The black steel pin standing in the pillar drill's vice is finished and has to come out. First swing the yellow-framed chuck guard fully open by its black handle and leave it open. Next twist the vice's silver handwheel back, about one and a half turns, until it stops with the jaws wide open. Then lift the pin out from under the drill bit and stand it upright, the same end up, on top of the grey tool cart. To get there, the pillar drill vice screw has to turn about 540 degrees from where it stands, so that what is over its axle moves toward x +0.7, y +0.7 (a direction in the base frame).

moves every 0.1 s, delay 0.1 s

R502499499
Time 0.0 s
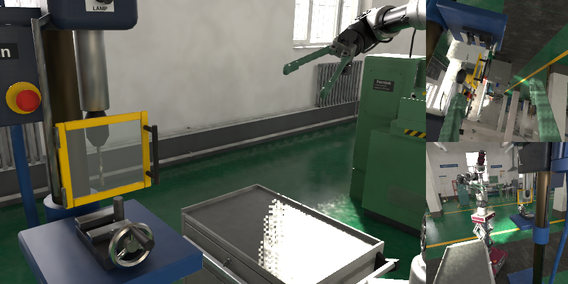C518 R553531473427546450568540439096e625494424

R503500500
hold
Re503502509
R502500499500500500460
R500500499499501499460
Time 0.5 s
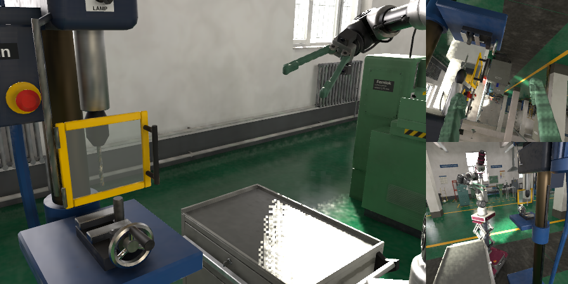C518 R553531473427547450568540439091e625494424

R494502497499503498468
R485505493498507496500
R476507488496511493500
R466509483494516491500
R458512479493520490500
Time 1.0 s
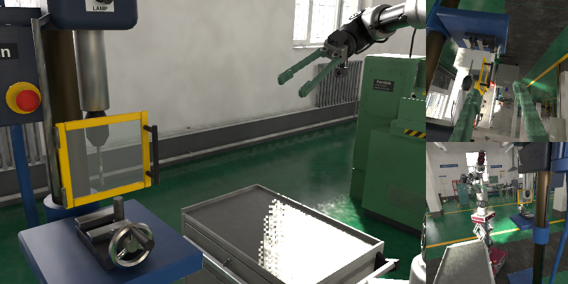C518 R544534470425550457562531428050e622493418

R452514474493523490500e478500459
R449515470494525491500e475503452
R450516468494526494500e476506449
R453515466494526496500e476511447
R457516465495525499500e472519441
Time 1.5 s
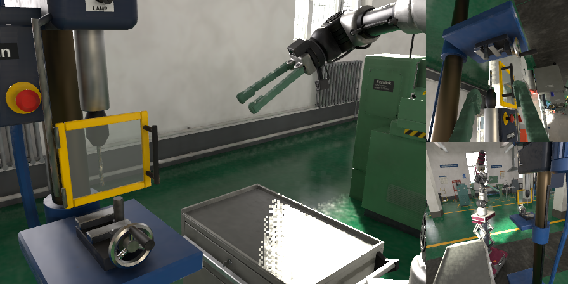C518 R516542455420558484529513405050e608495390

R457518461497526503500e471528435
R460520459498524507500e477533436
R465521457498522511500e482538438
R473520464498517514500e484535452
R478519472497512514500e481531466
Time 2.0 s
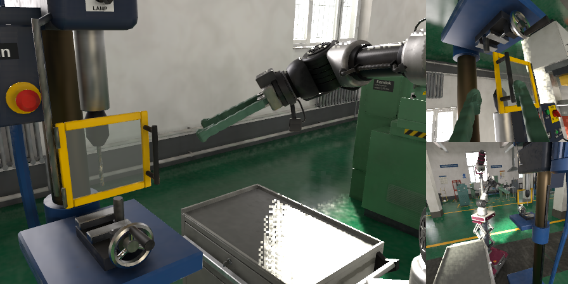C518 R493552434414548516485507401050e599511351

R484515482497508512500
R490509490498504508500
R496503495499502505500
hold
hold
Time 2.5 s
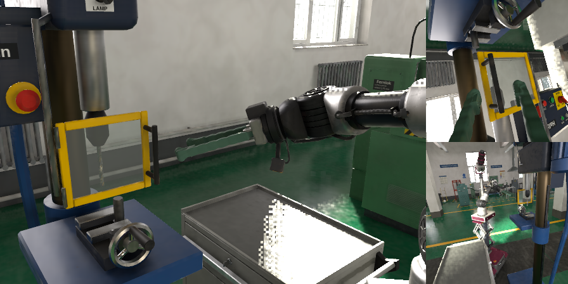C518 R486558427409534524474500403050e597522338

hold
hold
hold
R504497499
hold
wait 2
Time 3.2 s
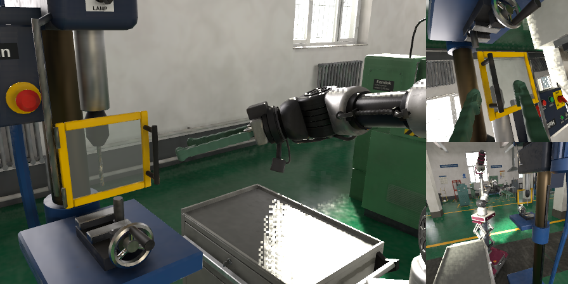C518 R487558427409534524474500403050e597522338

R501498500
R498499501
R493502503
R484506506
R478509508
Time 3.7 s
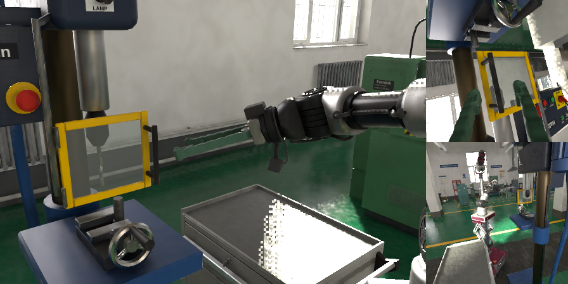C518 R485558428409534524474500403050e595522338

R478508508e457509513
R481506506e459511512
R484505504e463511511
R485505504
R488504504
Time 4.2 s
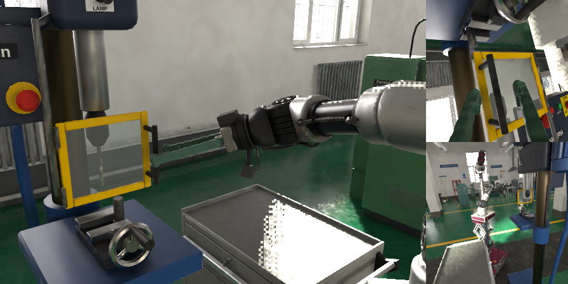C518 R472563432409534524474500403050e583524343

R491503502
hold
R501499499
hold
R502498500501499500460
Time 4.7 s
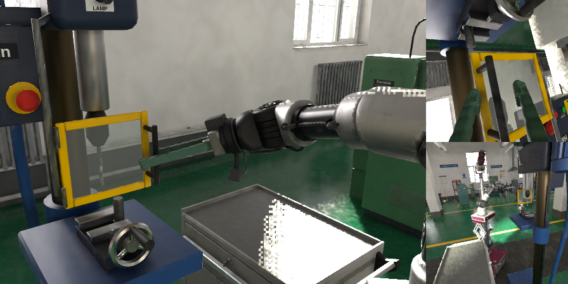C518 R468565433409534524474500403050e578526344

R502498500501499500460
R502498500500500500460
R502498499500500500475
hold
R502498499500500500497
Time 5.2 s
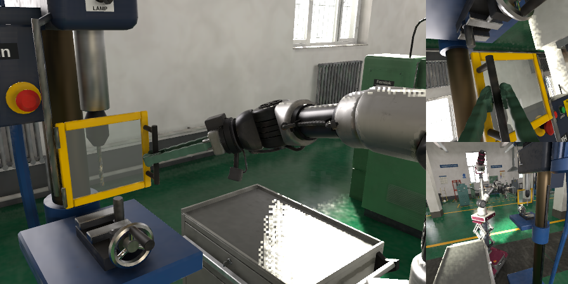C518 R468565433409534524475500403008e578525345

hold
hold
hold
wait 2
R504498495500501500500
R506498490500502500500
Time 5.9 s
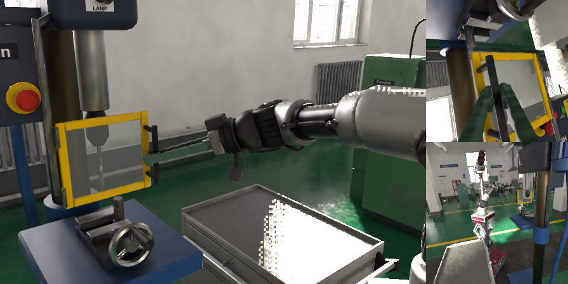C518 R468565433409535524475500403007e578525345

R509498480500504500500
R512498470500505500500
R511498462500506501500e515516477
R508498459500507501500e518514479
R504499457500508500500e519505489
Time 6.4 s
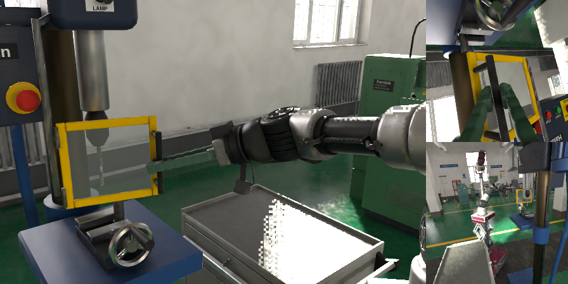C518 R471565420412534533465500406007e590529334

R501499458500508500500
R498500465500506500500
R496500473500504500500
R495500475500503500500
R493499473500504500500e480468544
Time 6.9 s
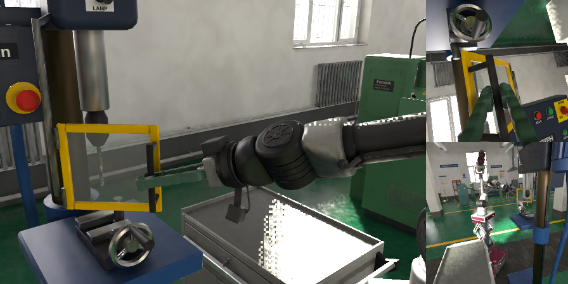C518 R470565402417534545452501412007e607521337

R488499467499505500500
R483498463499507500500
R479498463499508500500
R476498467499507500500
R473498470500507500500
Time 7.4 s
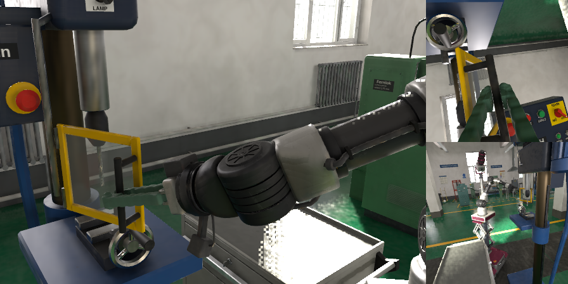C518 R459565385424534556441500420007e599512349

R471497473500507500500
R467497476500507501500
R467497480500506501500
R471497485500505500500
R476497489500504501500
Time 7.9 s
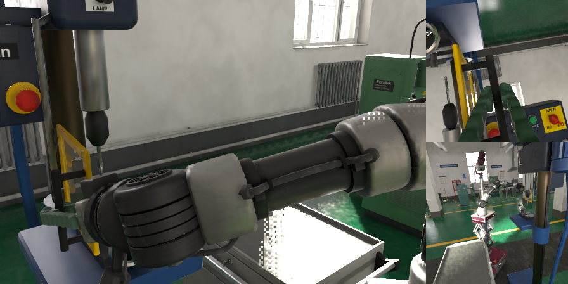C518 R441566373435535567428501430007e576527344

R485497493500502501500
R493497495
hold
R503497497501499501500
hold
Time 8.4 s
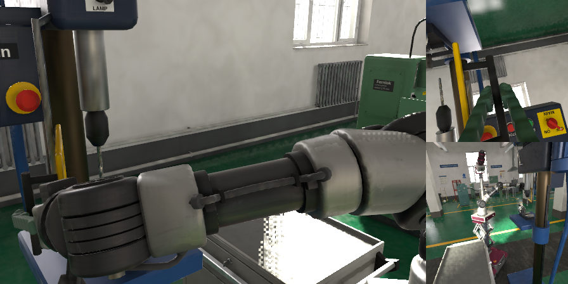C518 R434566372438535570425500433007e564536345

hold
R503497497
R501497497
R499497497501500501500
R498497497501501501500
R498497497
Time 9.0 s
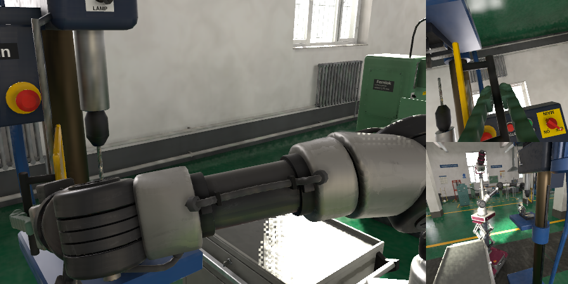C518 R433566372438535571425501434007e563537346

R498497497
R498497497
R498497497
R504498499500499500500
R504498498
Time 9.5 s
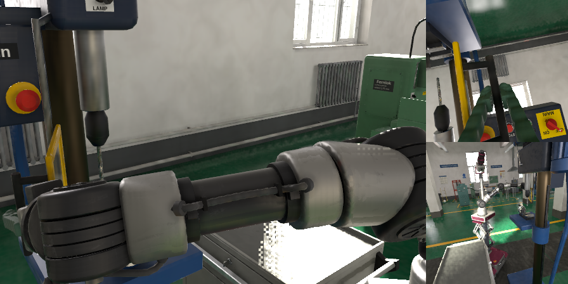C518 R431566371439535572424501435007e559540346

hold
hold
hold
hold
R503497497501499501516
hold
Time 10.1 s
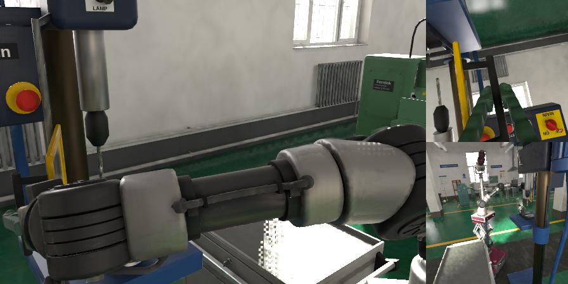C518 R431566371439535571424501435007e560540346

hold
R502499500
hold
hold
R504499500
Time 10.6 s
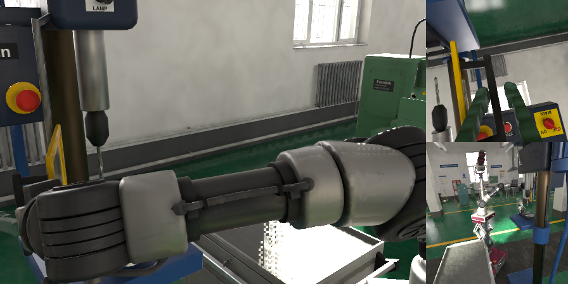C518 R430565371438534571425501434023e559540346

hold
hold
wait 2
R503500501
hold
hold
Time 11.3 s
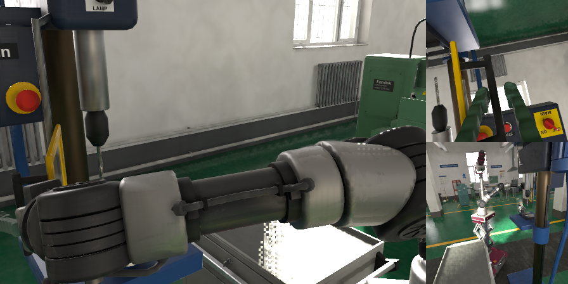C518 R430565371438534571425501434023e560540346

hold
R508499495
R513499489
R520499481
R525500477
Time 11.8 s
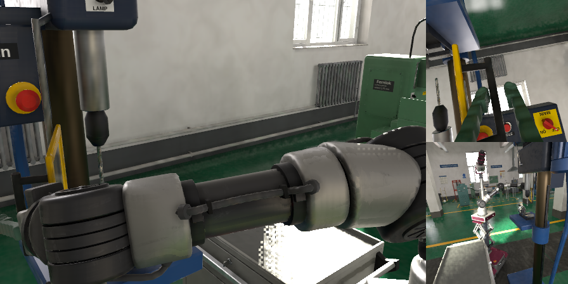C518 R432566369438534571425501434023e561540345

R529499477
R531496482499500500500
R535490499498498500500
R541485519497496499500
R547482531496495499500
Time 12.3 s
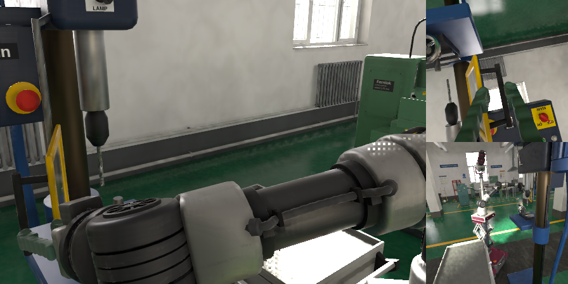C518 R446564360437535569426500433023e575532340

R546483532495494499500e530459530
R529490519497496499500e508475528
R511496506499499499500e485493518
Re474503511
Re474504509
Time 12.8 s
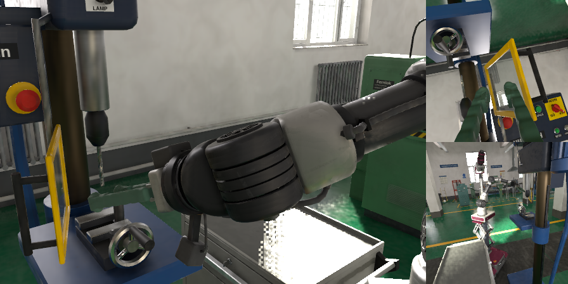C518 R463558371431540561432497426023e594511353

R506497503500501500527e478503509
R521492514498497500500e499490518
R536490526496493500500e520476538
R547488533494492500500e526471557
R549491536495492500500e525475563
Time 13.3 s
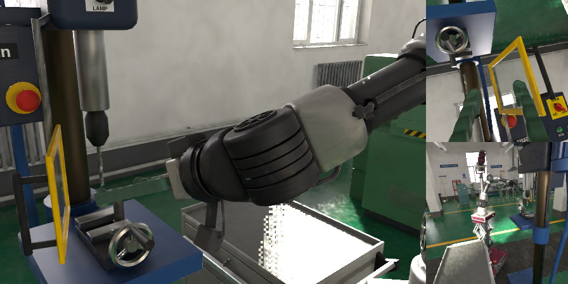C518 R469556376429541557436495423050e600502367

R541505534498494501500
R533521533502497501500
R517536526508504501500
R498546515512510502500e462521423
R486550503515513504500e446536400
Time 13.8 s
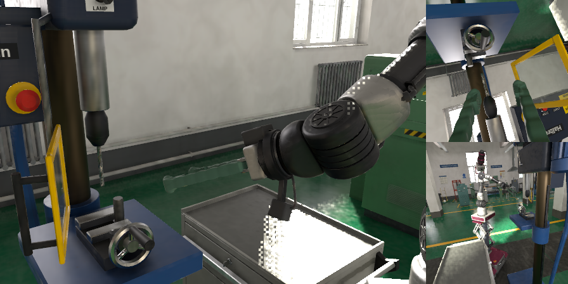C518 R487562395423539551443493418050e611494393

R484549500516513506500e441551399
R487545501515512507500e441563407
R489541499514511509500e443571422
R490538496513509509500e449574437
R493529496510506507500e463565453
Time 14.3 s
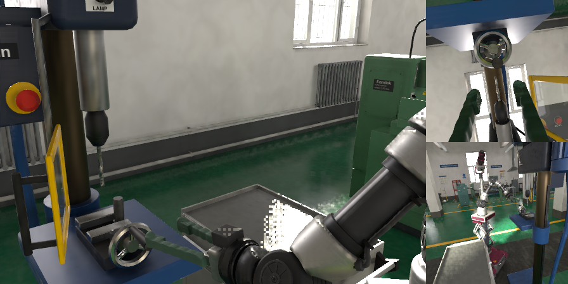C518 R479588396435513575425506434050e589517347

R498515499506503504500e477548470
R501504500503501502500
hold
hold
hold
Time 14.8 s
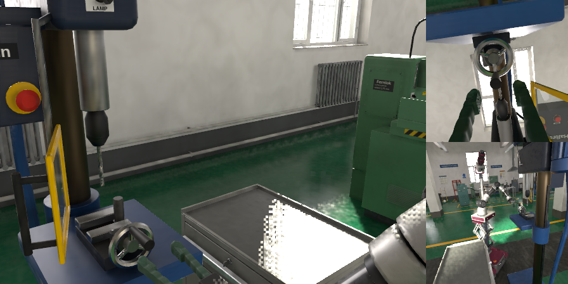C518 R476597395439499579421508439050e582535333

hold
hold
R503498499
R503498499
hold
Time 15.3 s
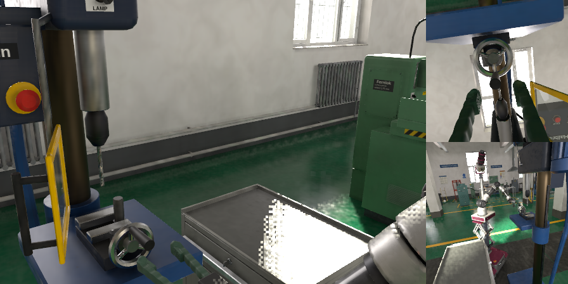C518 R476597395439500579421508439050e583535333

hold
hold
R498499505498500502500e485515496
R494499511496500505500e484522491
R488499518495500507500e481529489
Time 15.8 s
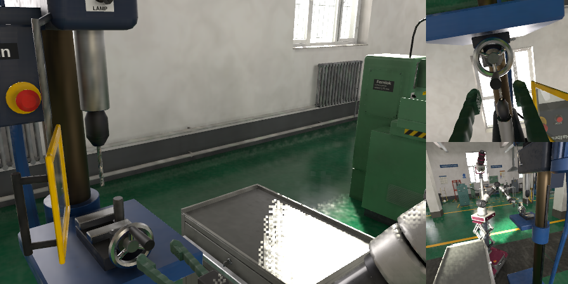C518 R475597397439500579421505439050e583535332

R484500523494500508500e478534489
R484499524495500506500e475533493
R487498520498500503500
R490498516
R492499513
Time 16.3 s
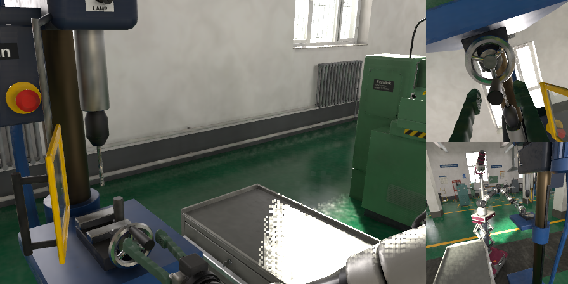C518 R467597408440500580420493440050e579546327

R496499507
hold
hold
R502499499500499500462
hold
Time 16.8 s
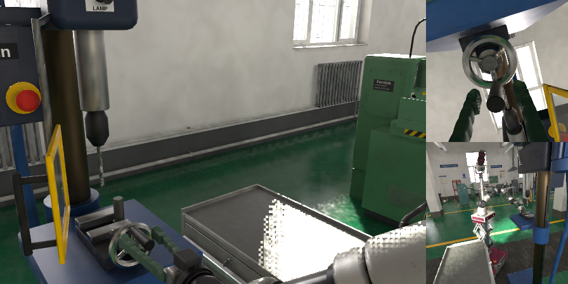C518 R465597411439500580421493440050e576547328

hold
hold
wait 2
R502499500500500500492
hold
hold
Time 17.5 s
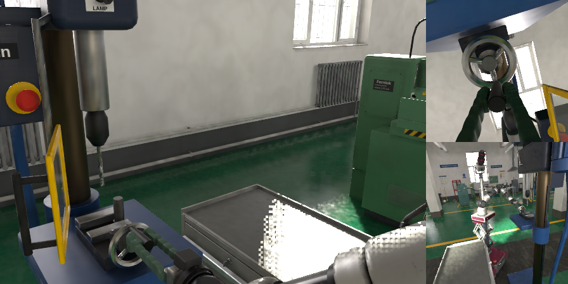C518 R465597411439500579421493439018e576547328

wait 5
R502499501
hold
hold
R499500499505500493500
R497500497512500485500
R493502494519500476500
R491504492524500468500
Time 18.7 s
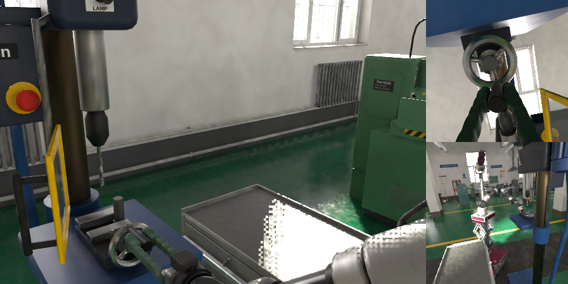C518 R464597410439500580421506439017e575547328

R490507491528500463500e473507514
R490510492529500462500e474515509
R492512493530500460500e477522503
R494514494530500460500e476521505
R496516496531500460500e478522504
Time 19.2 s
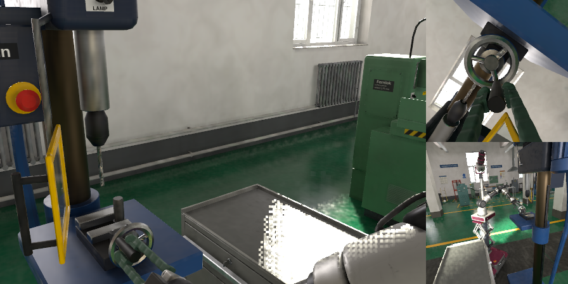C518 R459601406440500580451579463017e571549330

R499517498530500460500e480524502
R502517500530500461500e480520504
R505516503530500460500
R508515505530500460500
R510513506530500461500e485519502
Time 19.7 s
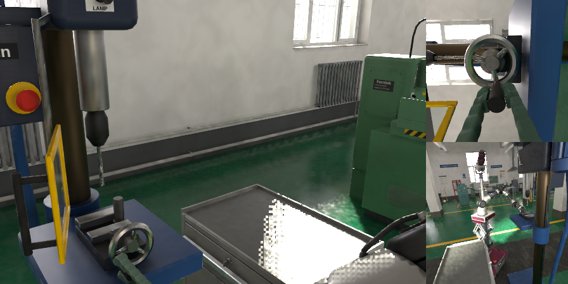C518 R457610405439500580523596517017e567555330

R512511508530501461500e487518501
R514508510530501461500
R516505511531501460500
R516501512530501461500
R517497512531501461500
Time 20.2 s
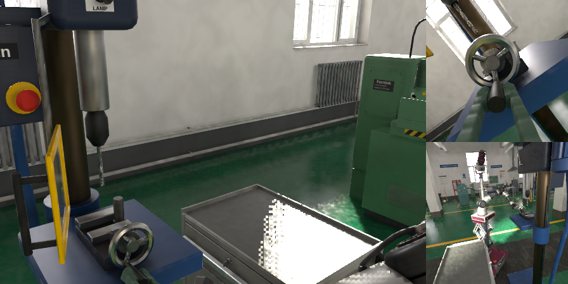C518 R463617409439501579575534557017e567557328

R517494512531501462500e493507502
R516490511531501461500e495506501
R515486510531501461500e493499506
R513483509531501461500e491493510
R510481507531501462500e491492510
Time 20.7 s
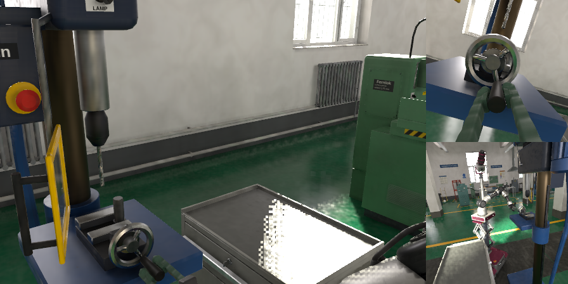C518 R470616414439501579565443550017e570555328

R507479505531500462500e492495508
R504478503531500462500e496503501
R501478500531500463500
R498478498530500463500
R496480496529500464500
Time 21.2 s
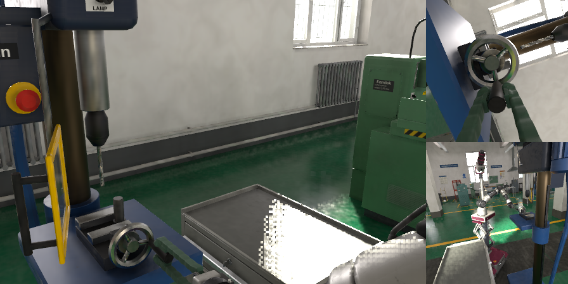C518 R474607417440501580501400502017e574549328

R494482495527500467500
R494486495521499475500
R495490495515499482500e485503508
R497494497508499491500e484505507
R498496498
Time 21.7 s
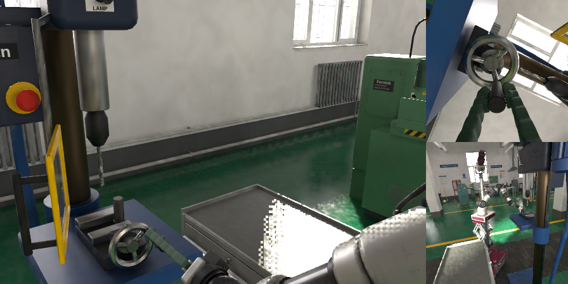C518 R472600416440500580449423462017e575543331

hold
hold
R502499501500500500500
hold
hold
